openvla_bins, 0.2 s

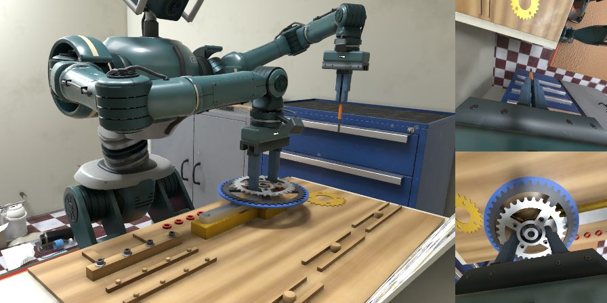R 76 63 822, -3 97 23, -67 15 -72, 55. L 309 -147 1046, -4 97 23, -76 -18 62, 4. Base. Camera 321, 4 -97 -23

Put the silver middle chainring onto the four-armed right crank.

128 130 128 128 128 128 106 128 128 128 128 128 128 1 128 128 128
